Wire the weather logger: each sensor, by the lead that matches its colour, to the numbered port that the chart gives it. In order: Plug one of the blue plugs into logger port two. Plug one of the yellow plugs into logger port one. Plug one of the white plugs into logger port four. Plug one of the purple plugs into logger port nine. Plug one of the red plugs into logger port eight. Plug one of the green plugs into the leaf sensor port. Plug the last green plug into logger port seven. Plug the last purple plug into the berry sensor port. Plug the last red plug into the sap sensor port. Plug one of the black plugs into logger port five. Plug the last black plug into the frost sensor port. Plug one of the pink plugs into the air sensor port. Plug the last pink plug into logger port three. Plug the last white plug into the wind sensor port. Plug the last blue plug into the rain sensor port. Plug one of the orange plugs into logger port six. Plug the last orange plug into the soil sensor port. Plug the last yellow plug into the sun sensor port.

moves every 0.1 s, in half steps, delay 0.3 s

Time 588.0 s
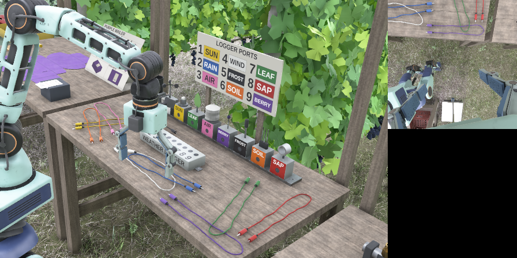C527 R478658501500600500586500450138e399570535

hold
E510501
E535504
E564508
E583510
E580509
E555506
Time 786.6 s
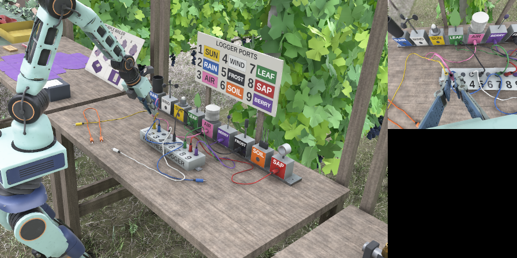C527 R468692665537583542579495439011e401571591

R514546493507508495500e546522524
R504544495e540522521
R499534502e528516516
R499522502e519510511
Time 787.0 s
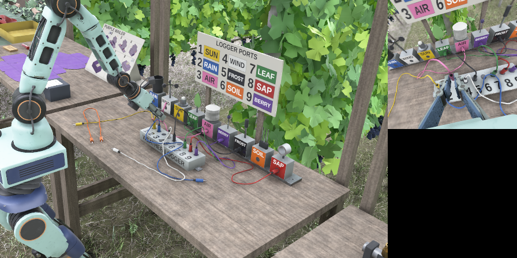C527 R475698662552572546566500425011e404573600

R499512502e512506505
Re504502501
hold
hold
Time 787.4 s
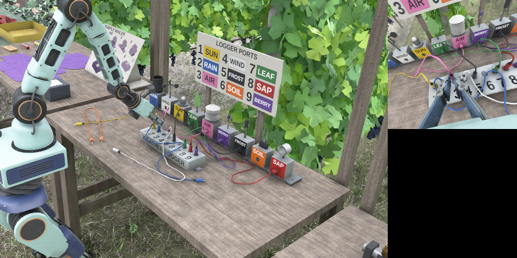C527 R476706662553571547565501424011e411577604

R502504501
R502508501503500500500
R502512501504500501500
R500516500504500501500
R500518500
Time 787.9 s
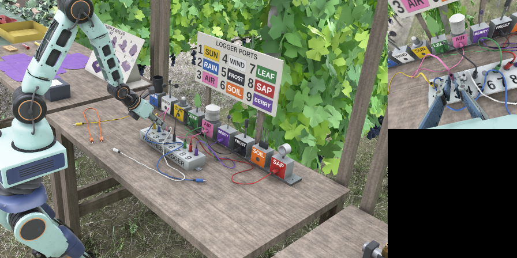C527 R476706662553571547566501424011e412577604

R500520500
R498522499499500502500
R497526497496500505500
R495530496495500506500
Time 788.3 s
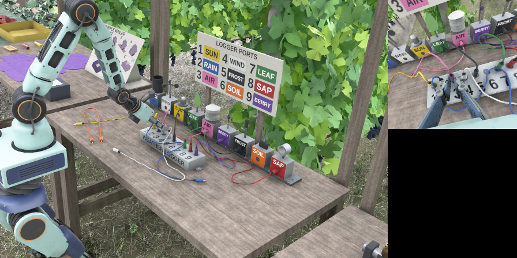C527 R476710662553570548565503424011e416580605

R493536496495500509500
R493538496
R491536495493500508500
hold
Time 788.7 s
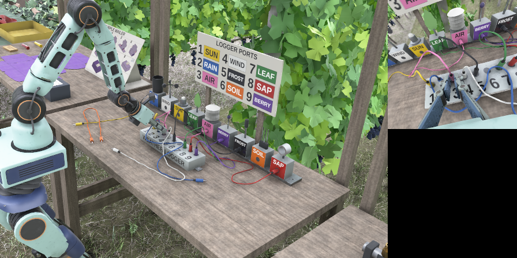C527 R476712662553570548565503424011e419581606

R491530495
R494518498496500507500
R496510499498500506500
R496508499
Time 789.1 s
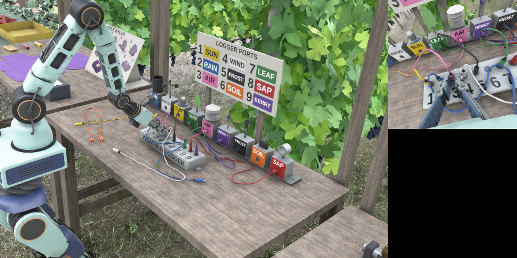C527 R476714662553570548565502424012e420583607

hold
hold
R498502499499500502500
R500496500500500500500
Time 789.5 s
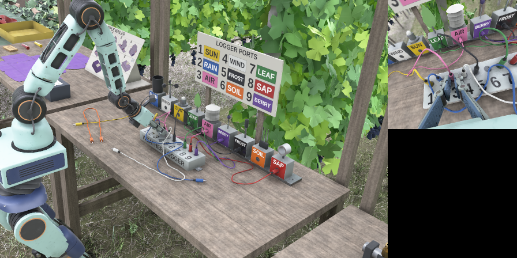C527 R476714662553570548565503424011e419582607

R500494500
R500494500500500500511
hold
hold
hold
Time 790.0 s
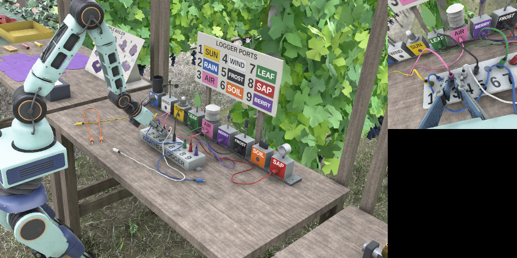C527 R476714662552571548565503424011e419582606

hold
R494498495
R488492489
R480484483498500499500
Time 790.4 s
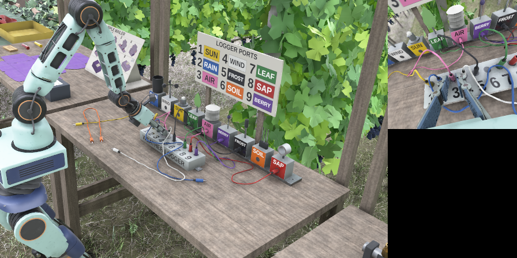C527 R477713662552570548565503424023e419582606

R473476476496498499500
R464468471489492498500
R462464470480486499500
R461464472467478501500
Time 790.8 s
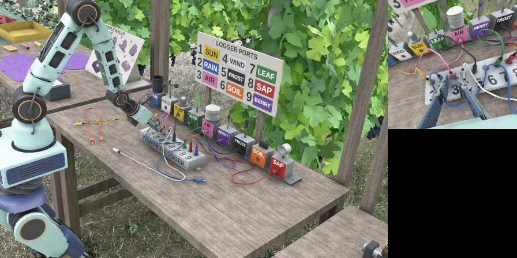C527 R474711660553570547565502424023e416580605

R463468476457468500505
R463474478451458502500
R463482478448452505500
R460490476452446509500
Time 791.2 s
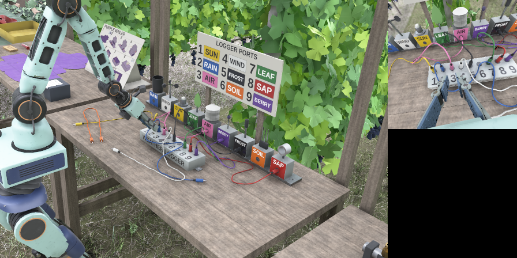C527 R466704653549577542573490432023e401572600

R459498477460444513500e499498480
R456500478467440519500e505500488
R450502481475434523500
R453510478482430524500
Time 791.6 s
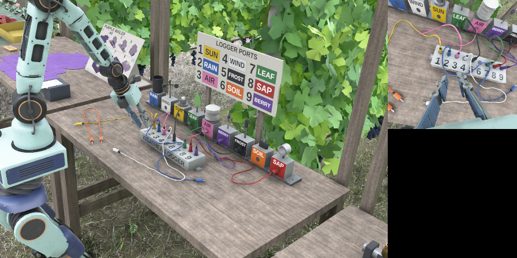C527 R457699648534591525592474470028e390568595

R457516479490430526500
R462524483499430526500
R468530485509430523500
R474532488513438522500
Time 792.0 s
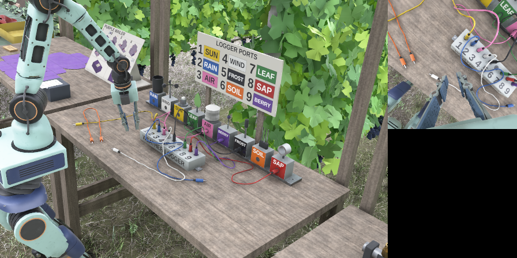C527 R447700643510598516597487521028e393568593

R481530491514450517500
R485524495511464512500
R493514496508478507500
R496506499
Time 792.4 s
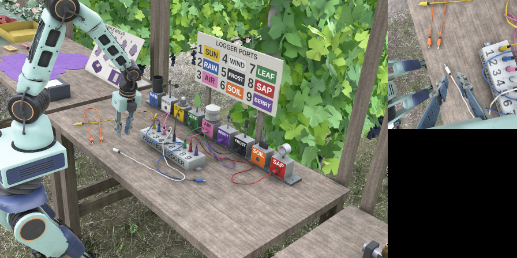C527 R440706640483597518575501566028e407573588

R500502500502498501500
hold
R500500500
hold
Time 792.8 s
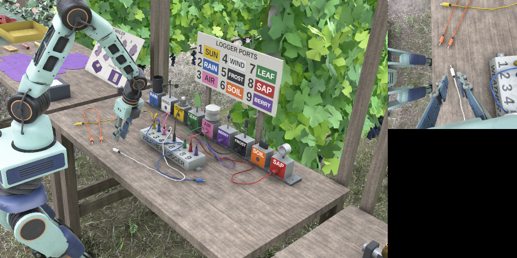C527 R437709639473594520561501579028e415577585

R496508502
R495516503501498498500
R491530508
R486542509
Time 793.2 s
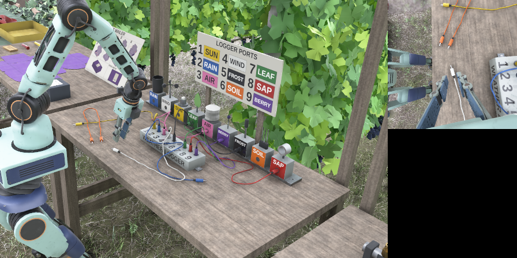C527 R437709639473594520561501579028e415577585

R486548509
R491544508500498500500
R495538503
R497526500
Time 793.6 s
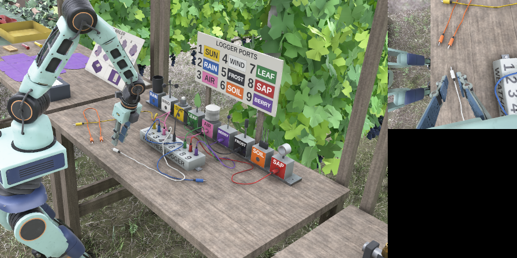C527 R435716640473594520560500580028e420580586

R498516499
R500510500501500498472
hold
hold
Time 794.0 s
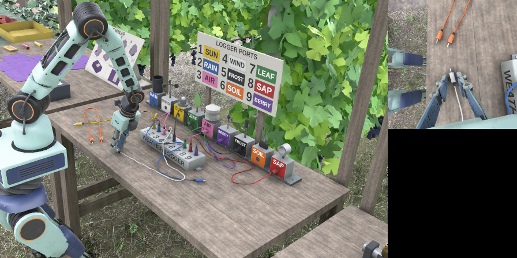C527 R434724641472594520560500580028e426584588

hold
R500500500
hold
hold
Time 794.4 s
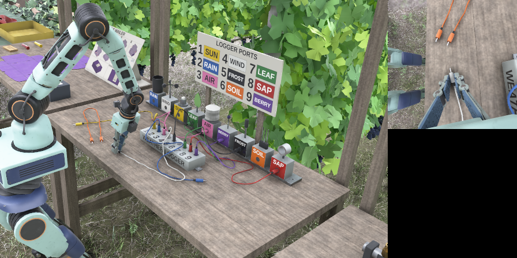C527 R434725641473594521560499580012e427585588

R500492500
R500484500499502502500
R502464501499506502500
R507442504496512502500
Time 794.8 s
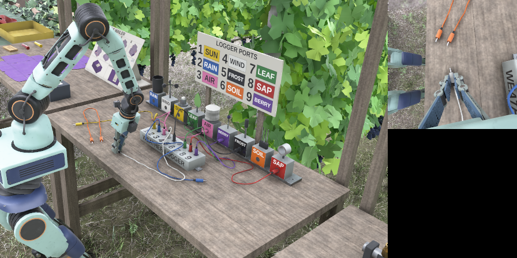C527 R434725641473594521560499580011e427585588

R513418509495520503500
R521400516493528505500
R528390522489534506500
R538382530488540505500
